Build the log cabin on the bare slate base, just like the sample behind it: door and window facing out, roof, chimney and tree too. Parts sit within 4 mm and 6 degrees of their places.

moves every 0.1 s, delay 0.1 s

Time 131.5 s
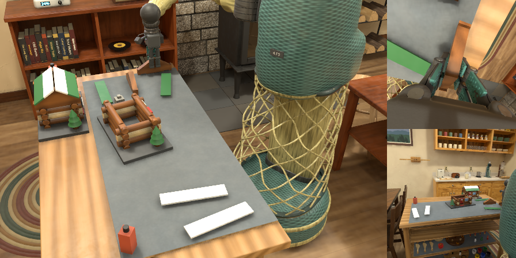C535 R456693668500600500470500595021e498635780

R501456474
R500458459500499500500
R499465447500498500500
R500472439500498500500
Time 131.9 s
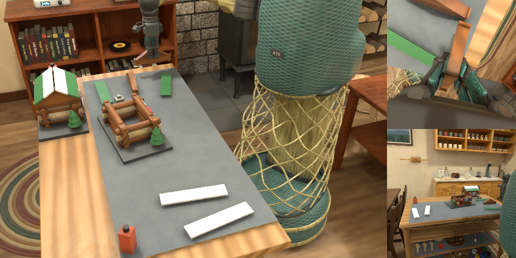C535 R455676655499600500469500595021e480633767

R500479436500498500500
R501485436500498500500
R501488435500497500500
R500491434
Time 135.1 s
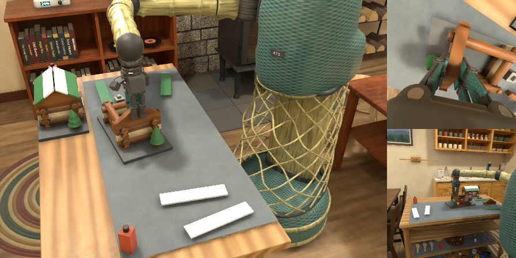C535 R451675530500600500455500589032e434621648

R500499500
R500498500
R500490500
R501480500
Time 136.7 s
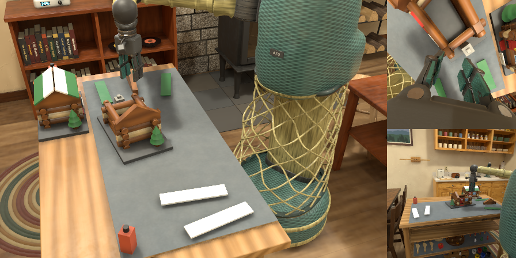C535 R442664582500600499408500539042e438622705

R488518559501477500500
R489518559501477500500
R489519558501478500500
R489519556501478500500
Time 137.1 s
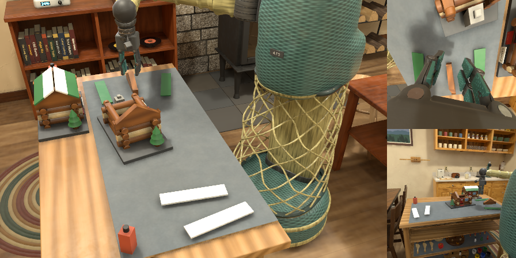C535 R438672609500600500400500504042e449626731

R490519553501479500500
R491518547500481500500
R494515534500487500500
R497512520501492500500
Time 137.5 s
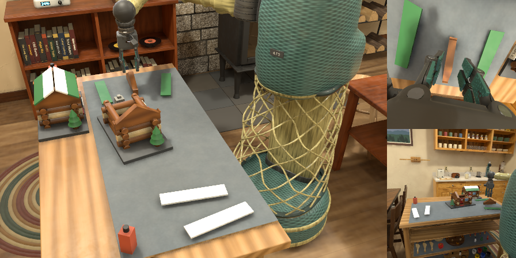C535 R434681631500600499403500475042e462629749

R499507508
hold
hold
hold
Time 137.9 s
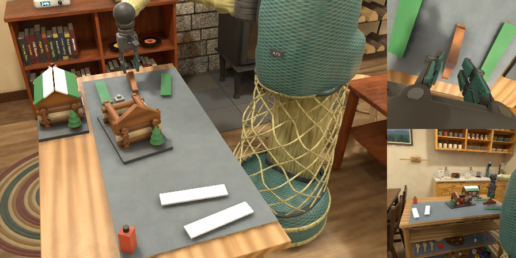C535 R433683635500600500405500470042e463629751

R500509499
R501519498
R501523498
R501521499
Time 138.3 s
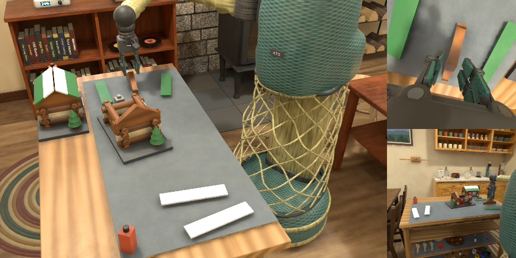C535 R434689634500600500405500470042e463630750

R501517500
R501511500
R500505500
R500501500500500500471
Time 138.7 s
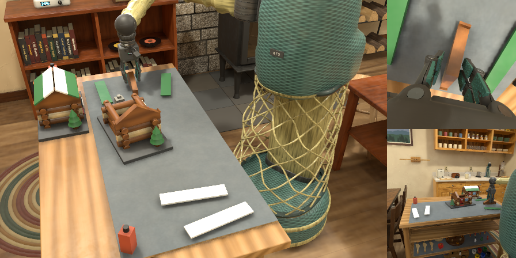C535 R433696634500600500405500470042e463630750

hold
hold
hold
hold
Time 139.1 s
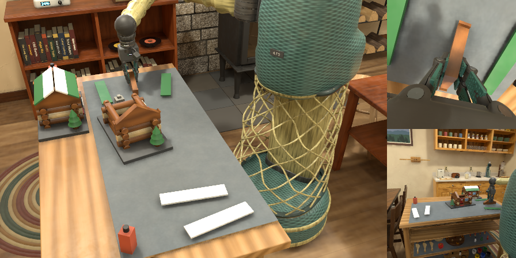C535 R433696635500600500405500470021e463630750

hold
R501498499
R501491499
R501482496500502500500
R501473487500507500500
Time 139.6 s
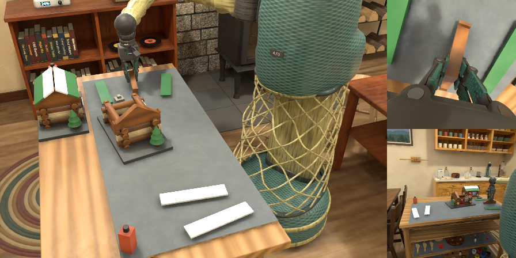C535 R433692634500600500404500472021e462630750

R501466477500513500500
R501464464500521500500
R502466453500528500500
R502470447500531500500e469494450
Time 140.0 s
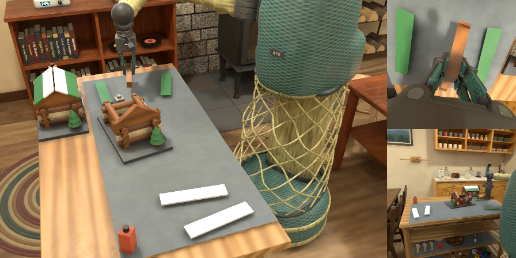C535 R433679622500600500400500496021e456628742

R502475445500532500500
R502480444500533500500
R502481443500534501500
R503484442500535501500
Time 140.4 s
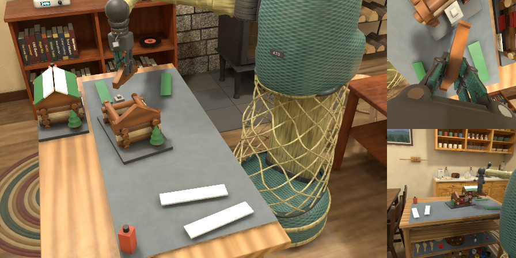C535 R433668598500600501410500544021e443625719

R503487442499535500500
R502494446499532500500e488495448
R502500453499528501500e491500455
R502507468499519501500e495502469
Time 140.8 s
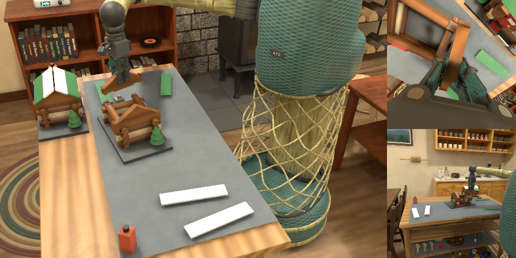C535 R433664573500600501443500582021e436621694

R501511483499510500500
R500508495499504500500
hold
hold
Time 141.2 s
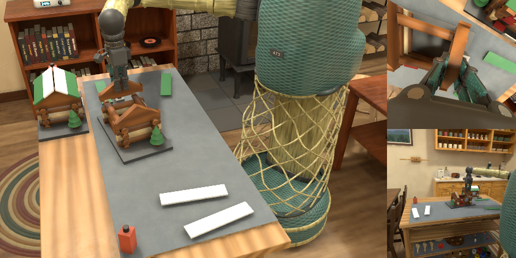C535 R433668566500600500456500590021e434622685

R501500500
hold
hold
R501505500
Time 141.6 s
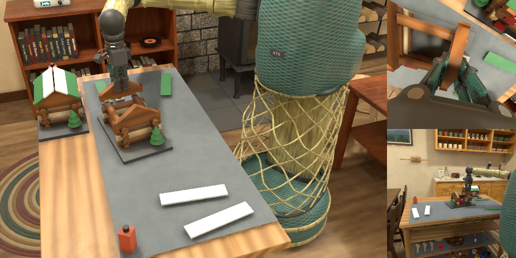C535 R433668566500600500456500590021e434622685

R501511500501501500500
R501512500
R501509500500500500500
R501507500
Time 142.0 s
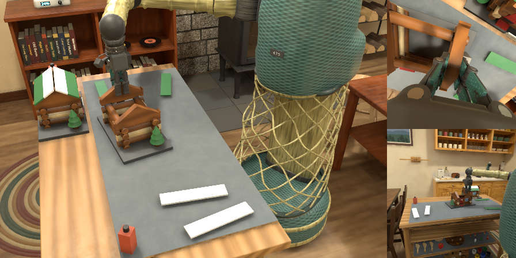C535 R433673566500600501456500590021e434623685

R501506500
R501504500
hold
hold
R501499500
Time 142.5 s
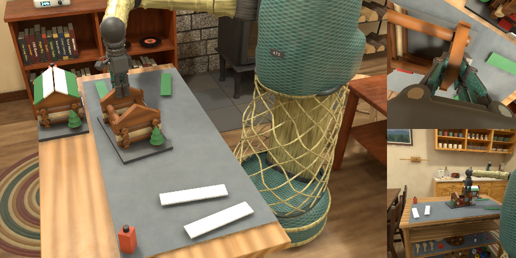C535 R434674566500600500456500590021e434623686

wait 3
R500500499500500500512
hold
hold
R501499500
